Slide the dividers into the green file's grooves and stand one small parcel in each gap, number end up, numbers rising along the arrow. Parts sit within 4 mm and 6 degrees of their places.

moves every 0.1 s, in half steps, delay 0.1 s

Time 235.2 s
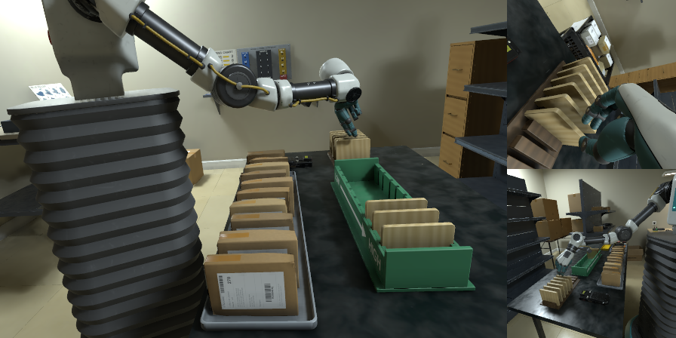C518 R570554501542591497507500600016t515531625i524562625m506562625r490540566l478539559e483508439

R496532490
R496524492504500498500t500506500i500495500m500495500
R498512498
R498504504t500506500i500495500m500495500
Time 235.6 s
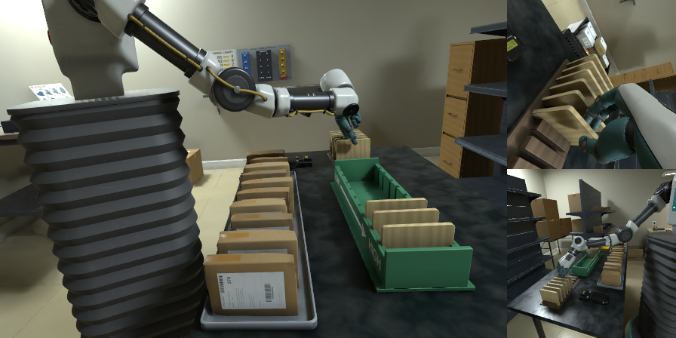C518 R570561499543590502507494600012t515533625i524560626m506560625r490540566l478539559e482510437

R498500506t500506500i500494500m500495500
Rt500501500i500496500m500495500
Rt501504498i499498499m500498499
Rt502511496i499497498m499497498r500500498l501500499
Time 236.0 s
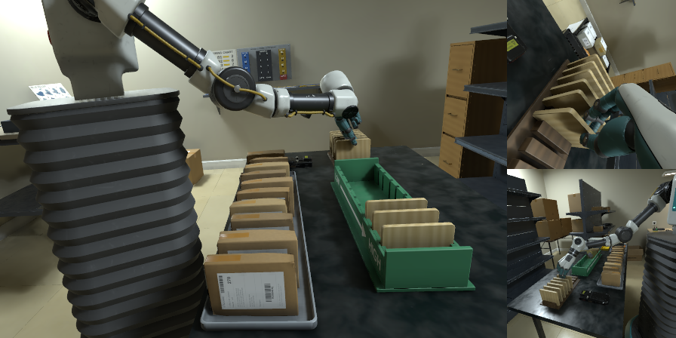C518 R570561500543590502507494600005t514535626i524556626m507556626r490540566l478539559e482509438

Rt502517494i498495498m499496497r500500497l501500497
Ri499494498m499495497
R498494500i498493497m500493497r500500497
R498482500i499492497r500500497l501501498
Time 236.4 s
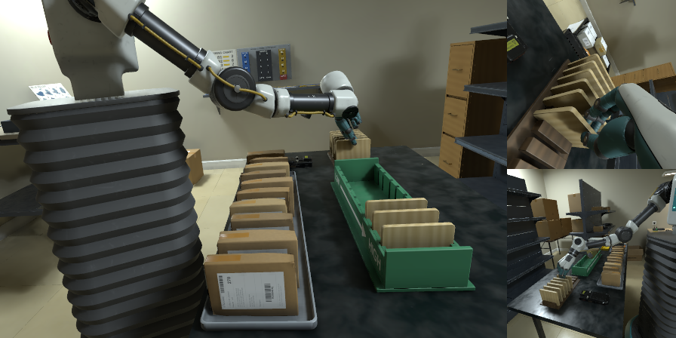C518 R570561500543590502507494600004t515538624i524556626m506557625r490540563l479539557e482509438

R498464498l501501498
R496444490r500500497l500501498
R493432476
R491428462r500500497l500500498
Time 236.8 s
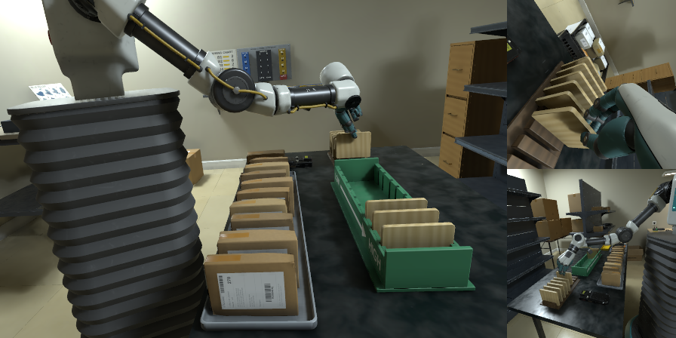C518 R570554498543590502507494600003t515538624i524556625m507556625r491540560l479540554e481510437

R489430452
R490438436r499501498l500501498
R486452420498500502500
R485466406
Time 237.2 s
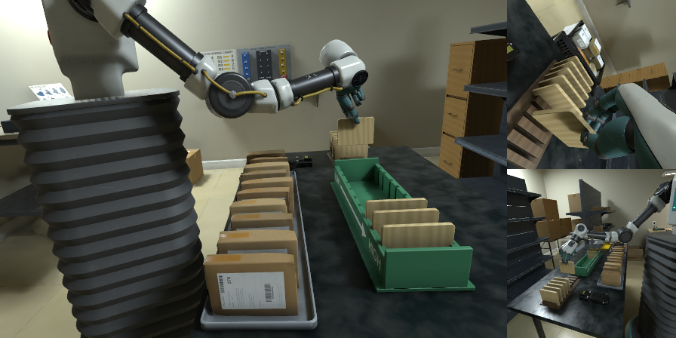C518 R568541487543590502507494600003t515538624i524556625m507556625r490540557l479541552e481512429

R483476397r500501499l500501499
R483482391
R481488391498498500500
R481494391r500502499
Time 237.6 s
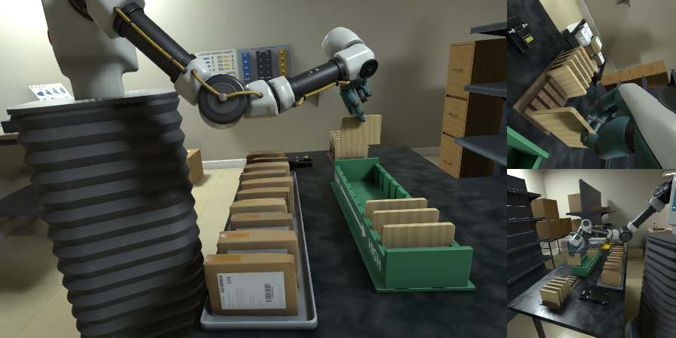C518 R565537465543590501507495600003t515538624i524556625m507556625r490541556l478542551e479514412

R481498391
R483500389
R483502389498500500500
R483504391
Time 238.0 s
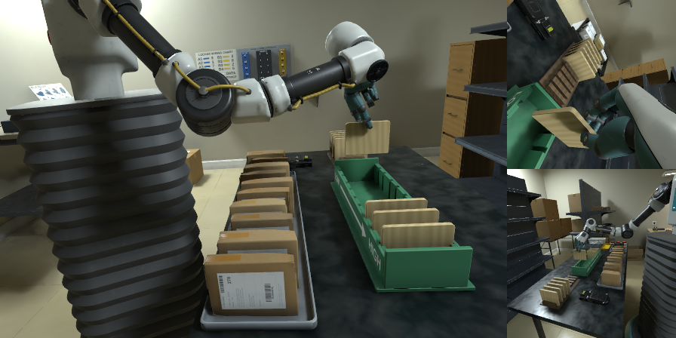C518 R562537442543590501506496600003t515538624i524556625m507556625r490543556l478542551e474512393

R481504393498500502500
R483504393
R483506391498500500500
R483510391
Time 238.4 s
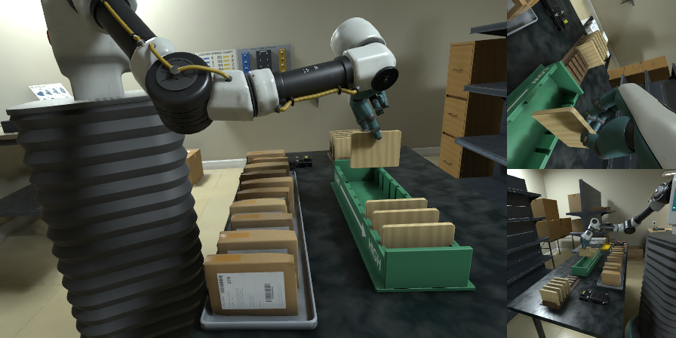C518 R559539420542591501506497600003t515538624i524556625m507556625r490543556l478542551e468505376

R481512395498500500500
R485514412
R488516432
R493522462
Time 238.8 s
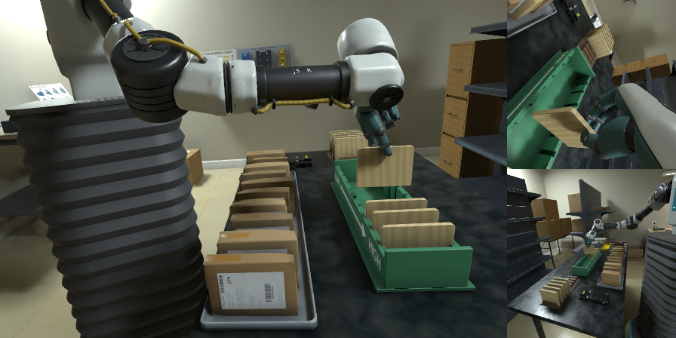C518 R557542400542591500506497600003t515538624i524556625m507556625r490543556l478542551e462498364

R496524486
R496516500
R498504502498500500500
hold
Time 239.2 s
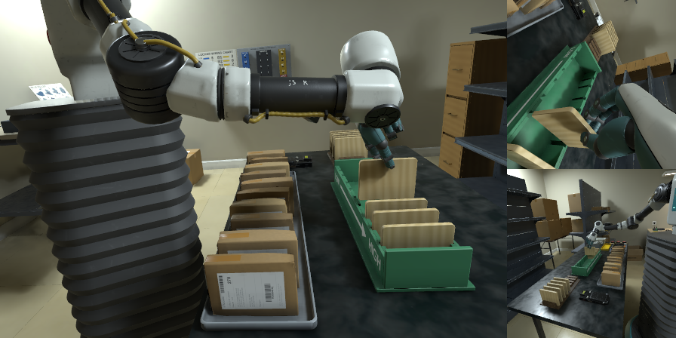C518 R556546396542591500506497600003t515538624i524556625m507556625r490543556l478542551e461498363

hold
hold
R498502502502502498500
R498508502504504496500
R498510502504504496500
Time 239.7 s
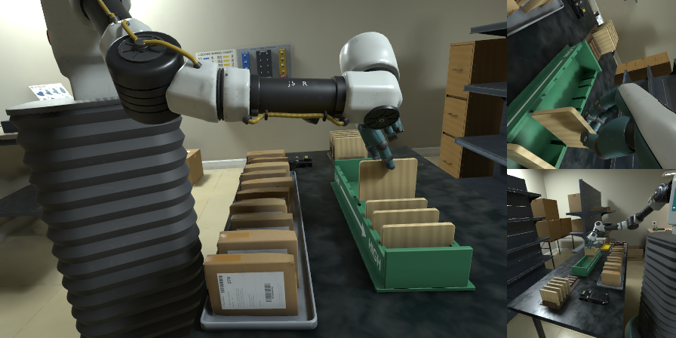C518 R556547396543590500507497600003t515538624i524556625m507556625r490543556l478542551e461498363

R498506502
R498510502
R498512502
R498508504
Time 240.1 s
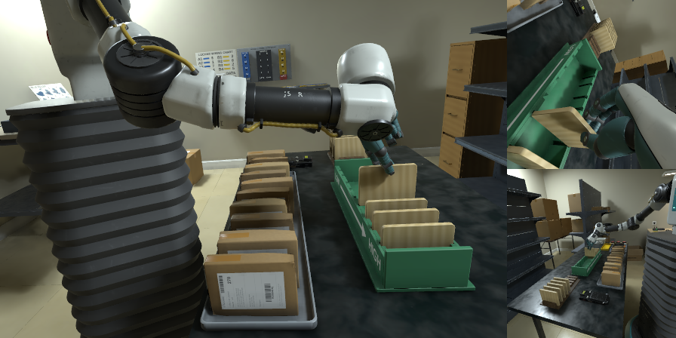C518 R556550396544590501508495600003t515538624i524556625m507556625r490543556l478542551e460500364

hold
R498498502
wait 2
R498506502
R498520502
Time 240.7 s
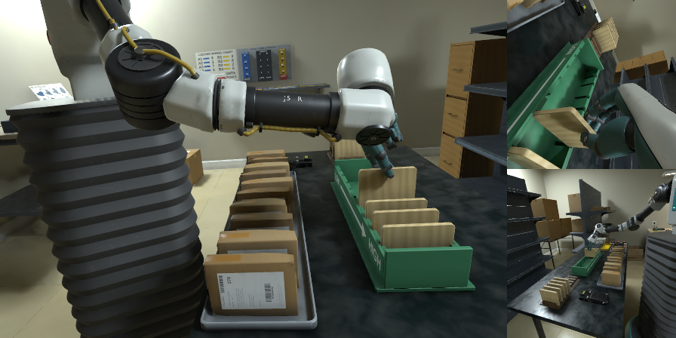C518 R556551396544590501508495600003t515538624i524556625m507556625r490543556l478542551e460500364

R498536502i498493497m499492496
R500542502
R500536502
R498524500t502511497i499495498m500494497
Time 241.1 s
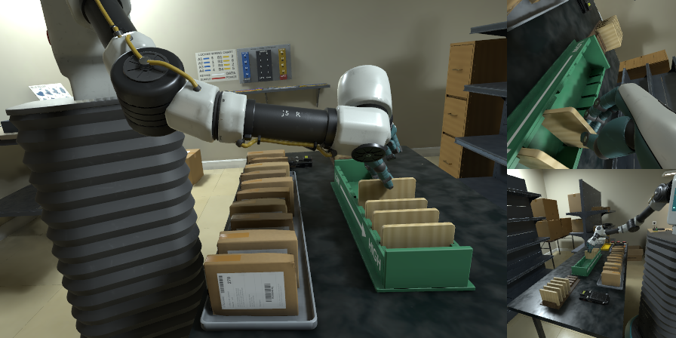C518 R556558396544590501508495600003t515538624i524556625m506556625r490543556l478542551e460504368

R498512500t501504499i500498499m500498499
Rt500499500i500501500m500501500
R498498502t500497500i500503500m500503500
R498496502t500495500i500505500m500505500
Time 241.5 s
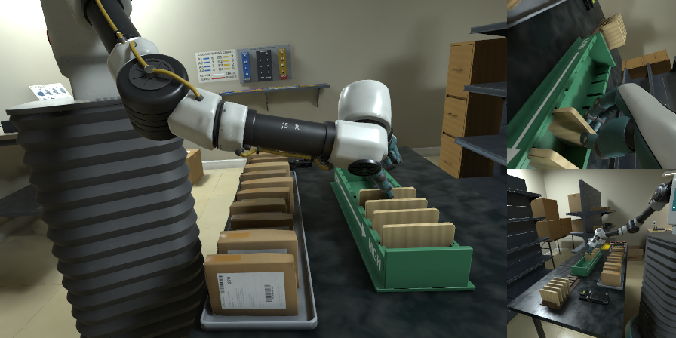C518 R556561396544590501508495600005t515537625i524557625m506557625r490543556l478542551e460505369

R498484502t500495500i500505500m500506500r500498504l501498502
R500468506m500503500r500499504l500499503
R503462524r500498507l501498506
R507464550t501500500
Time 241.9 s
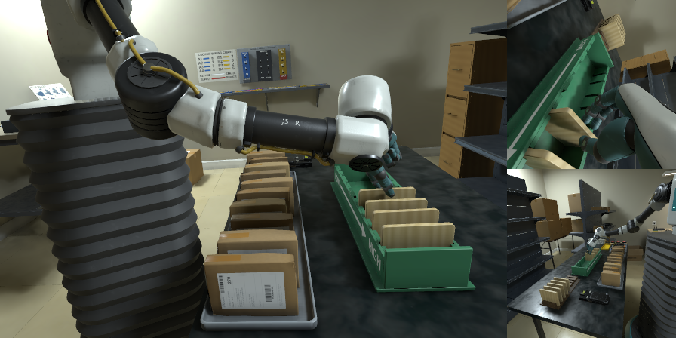C518 R556559397544590501508495600016t514532625i524562625m506563625r490542558l479541553e460504368

R512470580r500500504l500500503
R517476601498498502500r500500502l500500502
R521482613r500500502l500500502
R523484615
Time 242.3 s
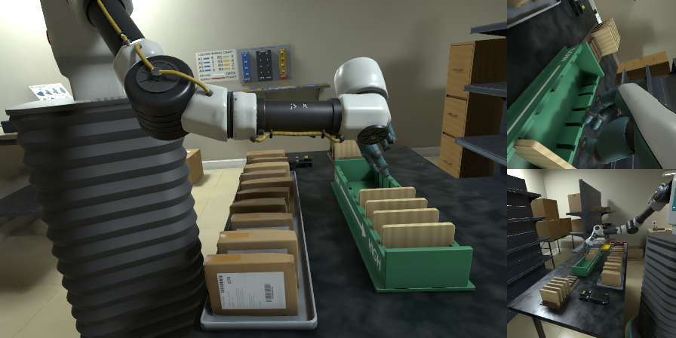C518 R559553411544590500508496600016t515531625i524562625m506562625r490541564l478540557e463507373

R521488615498500500500r500500502
R519488617r500499501l500499501
R519488617498500502500
R519490615
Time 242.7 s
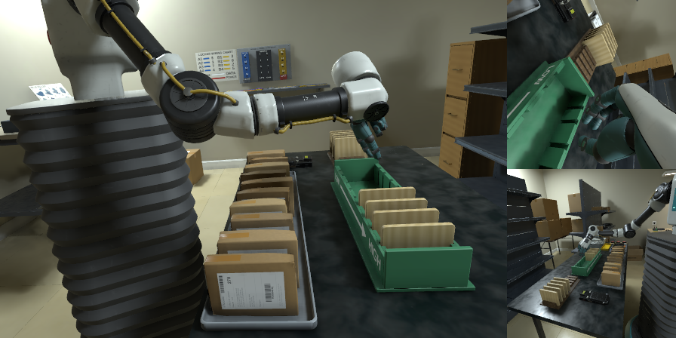C518 R563552434543590499507498600016t515532625i524562625m506562625r490541566l479539559e470513388

R519492615498498500500
R519494613498498500500
R517494609
R515496594
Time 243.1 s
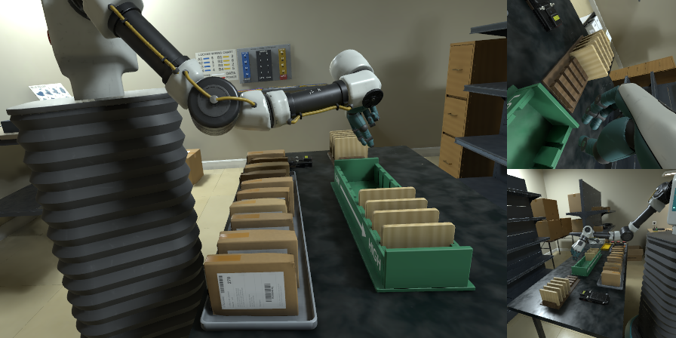C518 R567551457542591498507499600016t515532625i524562625m506562625r490540566l478539560e476515407

R510500570
R505504546
R501504522
R498498508500500500500
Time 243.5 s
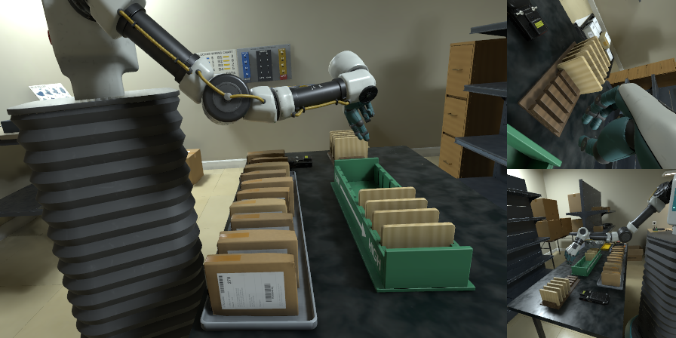C518 R570551472542591498507499600016t515532625i524562625m506562625r490540566l478539560e480513419

hold
hold
hold
B502504500
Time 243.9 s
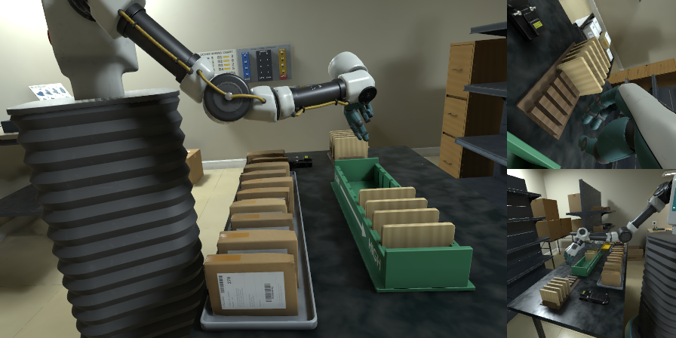C518 R570552473542591498507499600016t515532625i524562625m506562625r490540566l478539560e480513420

B506514500
B512529501
B517541502
B520548502
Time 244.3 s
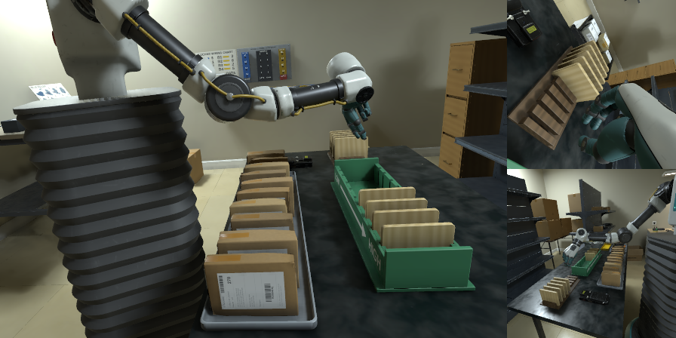C518 R570551481542591498506499600016t515532625i524562625m506562625r490540566l478539560e480513427

B520549501
B518544501
B513532501
B507517501
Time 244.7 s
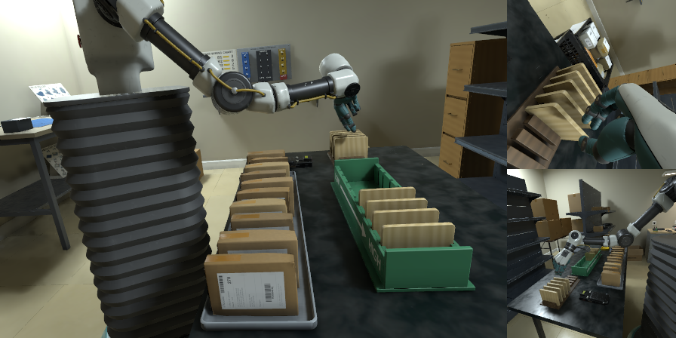C518 R570552507542591497506500600016t515532625i524562625m506562625r490540566l478539560e481513449

hold
hold
hold
hold
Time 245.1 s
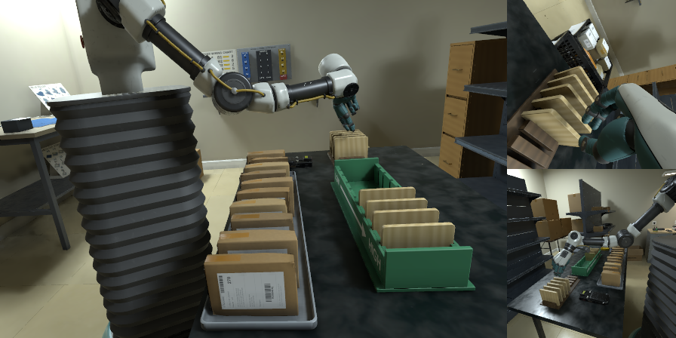C518 R570552507542591498506499600016t515532625i524562625m506562625r490540566l478539560e481514453

hold
hold
hold
hold
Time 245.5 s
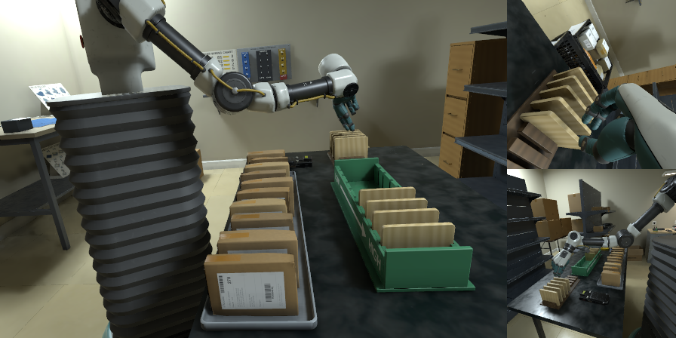C518 R570552508542591498506500600016t515532625i524562625m506562625r490540566l478539560e481513454

hold
hold
hold
R498508500502500500500
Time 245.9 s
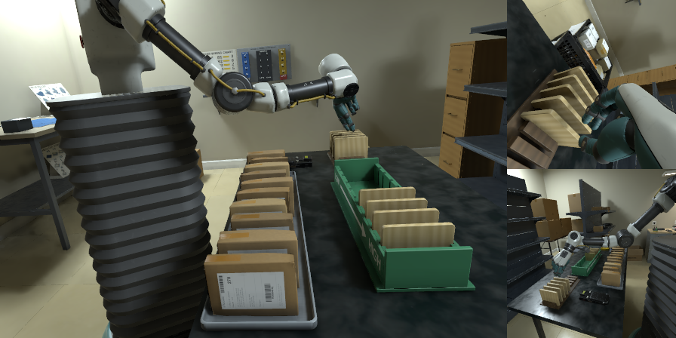C518 R570552508542591498506499600016t515532625i524562625m506562625r490540566l478539560e481513454

R498520494506502498500
R498532490508502498500
R496534490506502498500
R496528494
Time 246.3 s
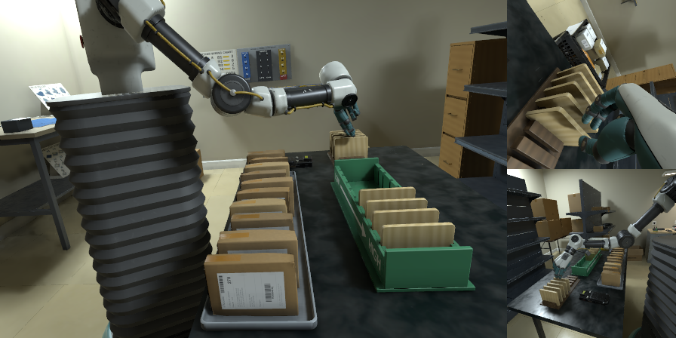C518 R570557507542591501507495600016t515532625i524562625m506562625r490540566l478539560e480514453

R496522496t500506500i500495500m500495500
R498510502
R498504506t500506500m500495500
Rt500506500i499495500m500495500
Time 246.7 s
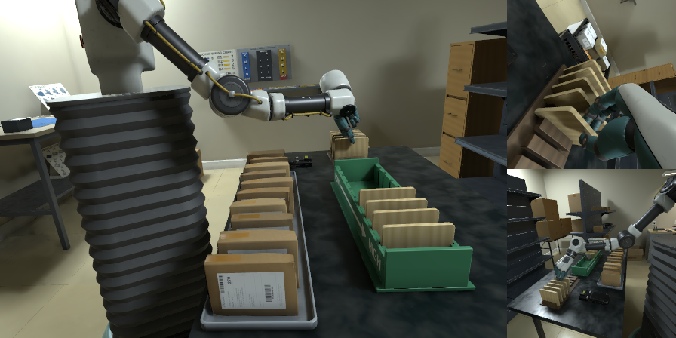C518 R570561506543591502507495600007t515536625i524558625m506558625r490540566l478539560e479515452

Rt500501500i499495500m500499500
R498496500t500504499i499499500m500498499
Rt501510496i499498498m499496497r500501499l501501499
Rt501516494i499496497m499494497r500500497l501500497
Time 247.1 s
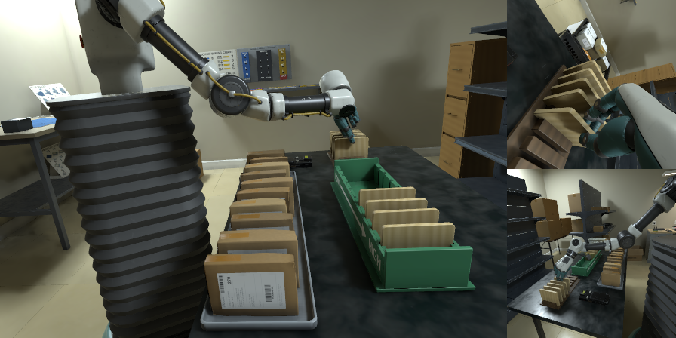C518 R570561506543590502507495600005t515536625i524557626m507557626r490540566l478539560e479515453

R498488502t502516494i499493497m499493497
R498472502r500500497l501500497
R496450492t501514495r500500497l501500497
R495432478
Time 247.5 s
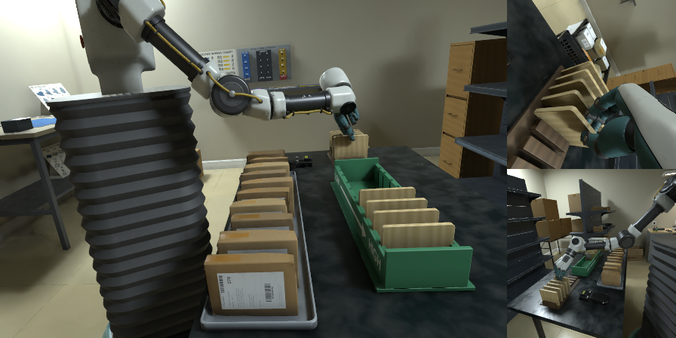C518 R570558506543590502507495600003t515539624i524557625m506557625r490540563l479539556e479515453

R491424462r500500497l500500498
R489424452r500500497l500500498
R488434436
R486446418r499501498l500501498
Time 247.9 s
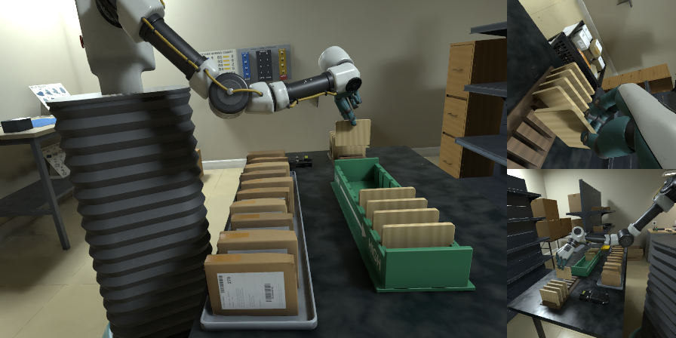C518 R569544498543590502507495600003t515539624i524557625m506557625r491540559l479539554e479514445

R483462401
R483472391
R481484385498498500500r500501499l500501499
R481490383
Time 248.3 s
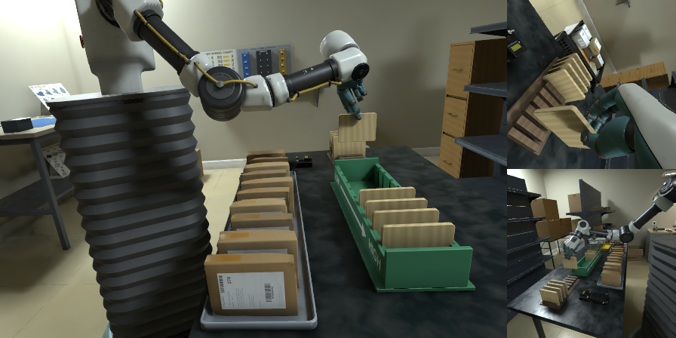C518 R566537477543590502507495600003t515539624i524557625m506557625r490541558l479540552e477511429

R479494383
R481498383r500501499l500501499
R481502385498500500500
R481504385
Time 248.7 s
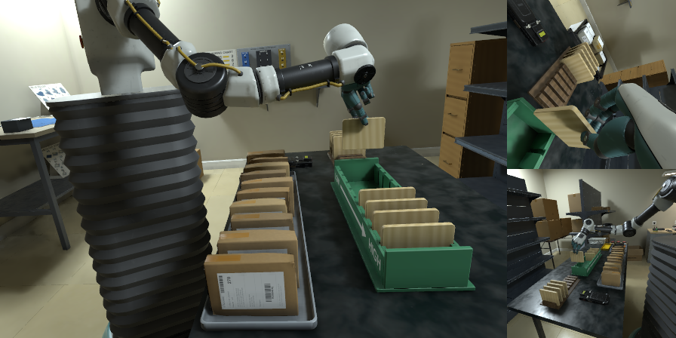C518 R563537453543590502506495600003t515539624i524557625m506557625r490542557l478541551e471505411

R479504383
R479506383498500500500
R481508383
R481510385
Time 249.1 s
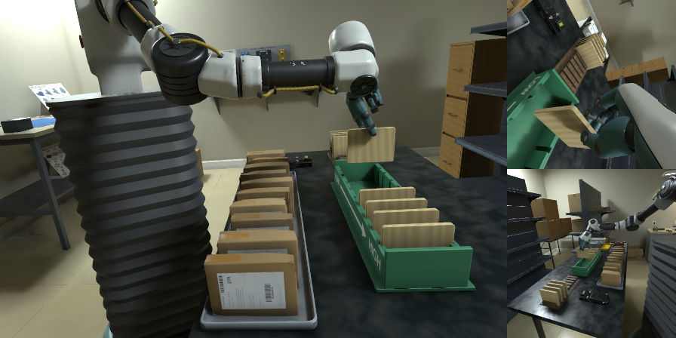C518 R560539429543590501506496600003t515539624i524557625m506557625r490542556l478542551e465496397

R481512393
R485516412498500502500
R490520440
R493524470
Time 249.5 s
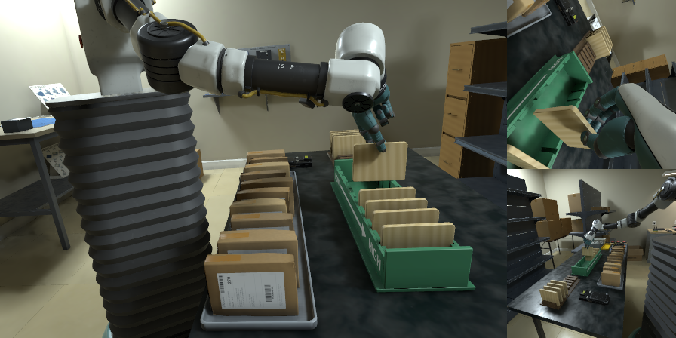C518 R557542408542591500506497600003t515539624i524557625m506557625r490542556l478542551e462490392

R496520492
R498510502
R498500504
hold
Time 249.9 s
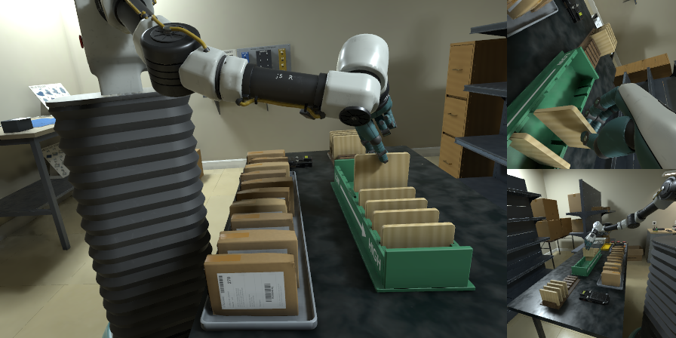C518 R557546406542591500506497600003t515539624i524557625m506557625r490542556l478542551e463492393

hold
R496502502498498496500
R496508502498496494500
R498516502
R500520502
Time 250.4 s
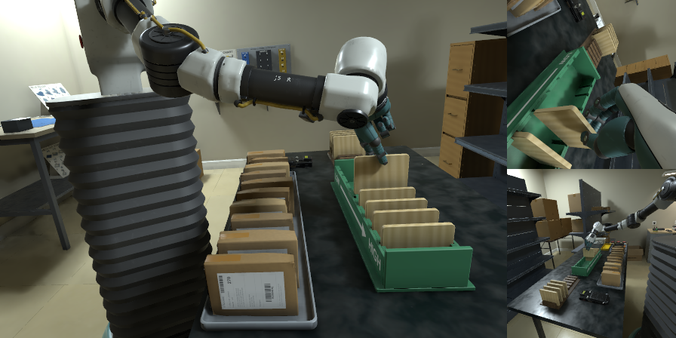C518 R557547406544590500505498600003t515539624i524557625m506557625r490542556l478542551e462492393

R498514504
hold
hold
hold
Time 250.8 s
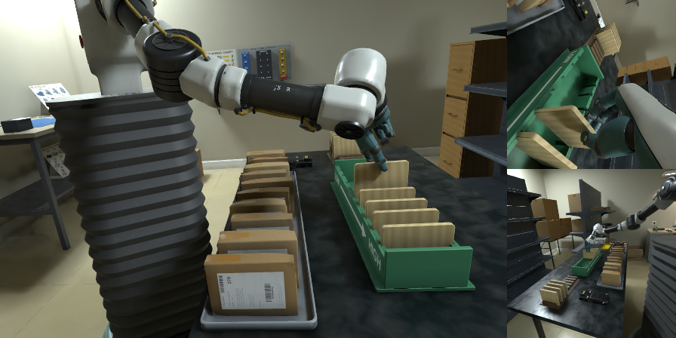C518 R557551406544590500504498600003t515539624i524557625m506557625r490542556l478542551e463494395

R498508500
R498520500t501513495m500492496r500501499
R498536502
R498540504
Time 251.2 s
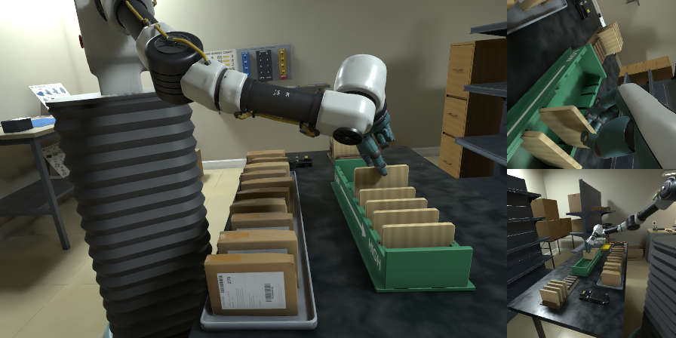C518 R557554406544590500504498600003t515538624i524557625m506557625r490542556l478542551e463495396

R498534504
R498524502500500500500t500510497i499495499m500495498
R498512502t500503499i500498499m500498499
R498504502t500499500i500501500m500501500
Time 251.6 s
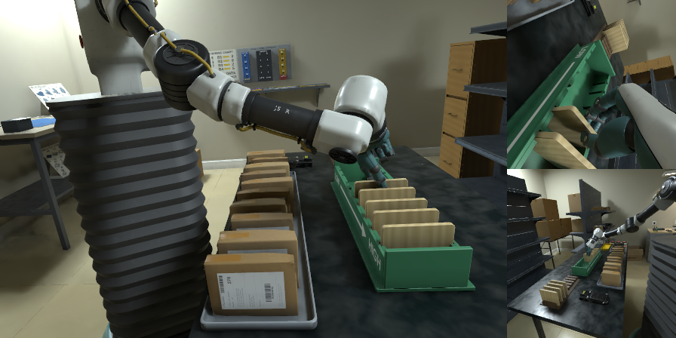C518 R557561406544590501504497600004t515538624i524557625m507557625r490543556l478542551e465499400

R498498502t500497500i500503500m500503500
R498496502t500496500i500505500m500505500
R498482502
R498466506t500497500i500502500r500498502l500499502
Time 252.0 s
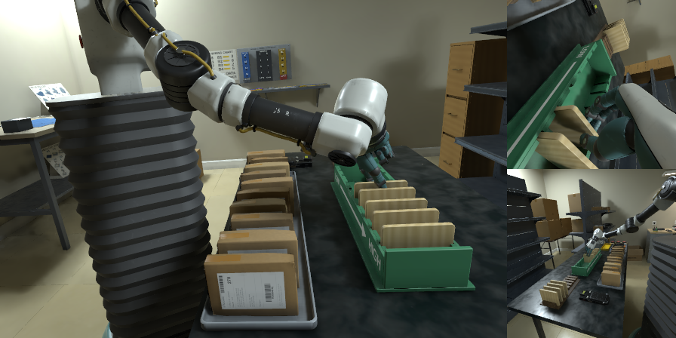C518 R557562406544590501504497600011t515534624i524560625m507560625r490543556l478542551e466499400

R499456522t500498500r500499503l500499503
R503458544r500498507l501497504
R508464574l501499505
R511472598
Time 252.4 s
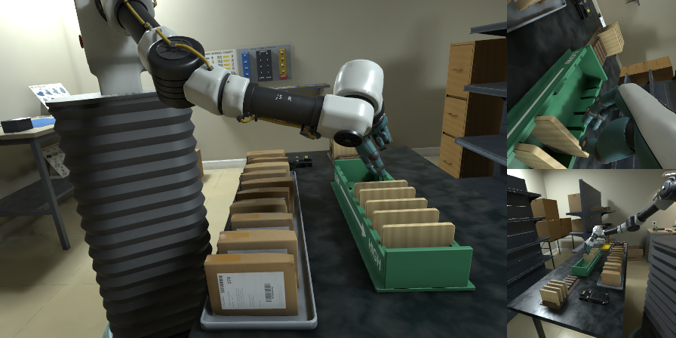C518 R558554411544590500504498600015t515532624i524562625m507562625r490541560l478540554e463497397

R515480614r500500502l500500502
R517484617500502502500r500500502l500500502
R515488616
R515490616r500500502l500500502
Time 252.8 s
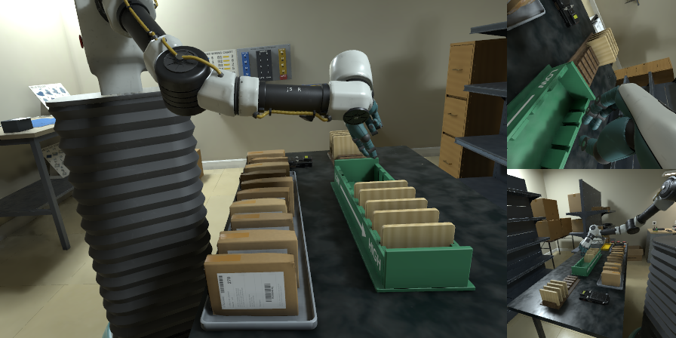C518 R561551434543590500505498600015t515532624i524561625m507562625r490540564l478539558e464501401

R515494616500500500500r500500502
R515494616
R515494614498500500500
R513496616
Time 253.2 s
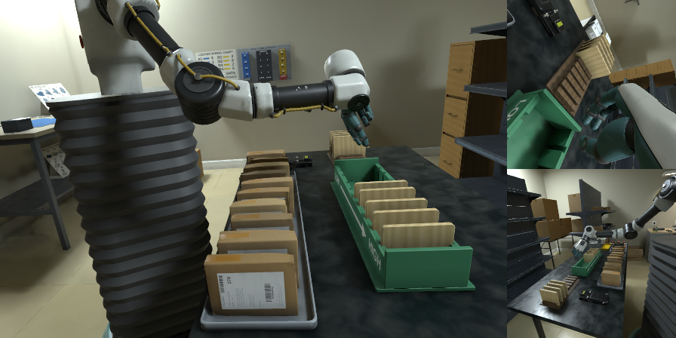C518 R564550457543590499505498600015t515532624i524561625m507562625r490540566l478539559e469509413

R513496616
R513496614500502502500
R515496614
R513498614
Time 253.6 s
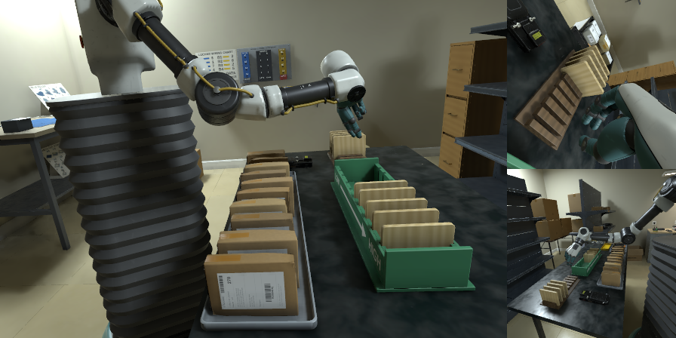C518 R567550481542591498506499600015t515532624i524561625m507562625r490540566l478539559e475514430

R513500616
R513502614
R511502604
R510506586
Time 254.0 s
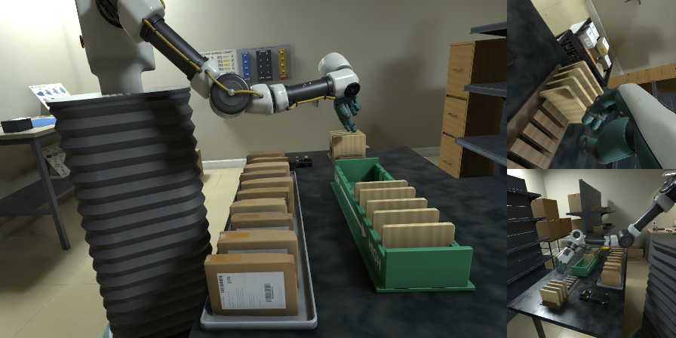C518 R570551504542591498506499600015t515532624i524561625m507562625r490540566l478539559e479514448

R504512556
R501514530
R500508510
R498502504
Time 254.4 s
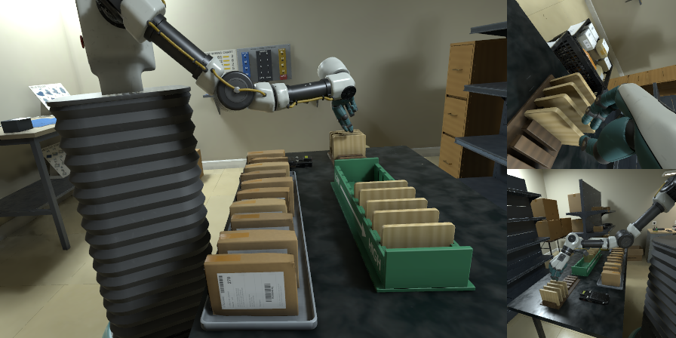C518 R571554514542591498506499600015t515532624i524561625m507562625r490540566l478539559e481513458

R496498502498502500500
hold
R498496502500500500500
R498496500
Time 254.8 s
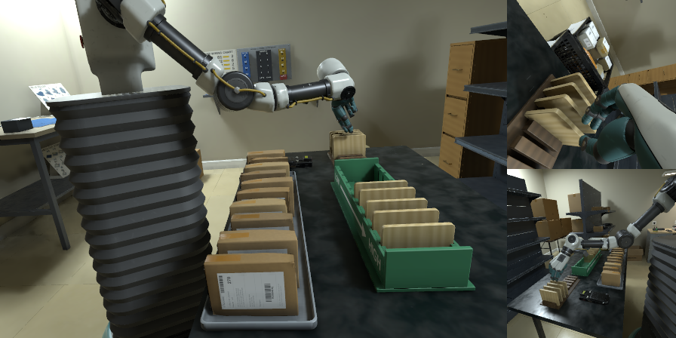C518 R571554515542591497507500600015t515532624i524561625m507562625r490540566l478539559e481513459

hold
hold
R498510496506500498500
R498524492510500498500
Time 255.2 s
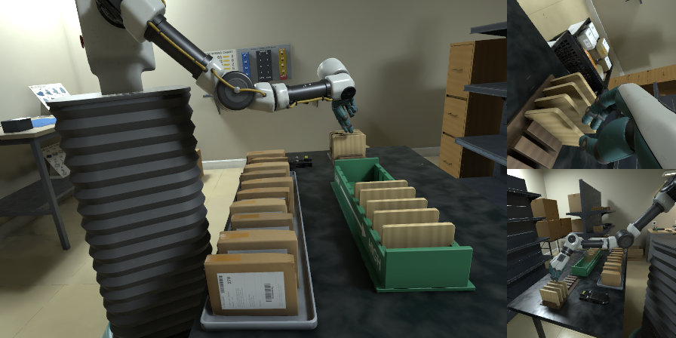C518 R571554514542591498507499600015t515532624i524561625m507562625r490540566l478539559e481513459

R496532490508500498500
R498524494t500505500i500495500m500495500
R498514500
R498504504t500505500i500495500m500495500
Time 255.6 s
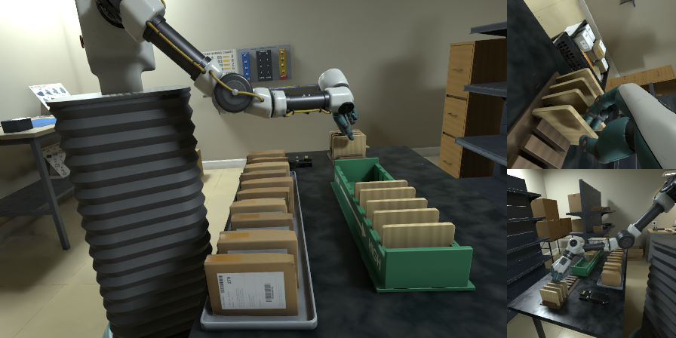C518 R571561513543590502507494600011t515534624i524559625m507560625r490540566l478539559e480514457

R498498506500500500500t500505500i500495500m500495500
Rt501500500i500499500m500495500
Rt501504499i499498499m500498499
Rt501510496i499496498m499497497r500500498l501500499
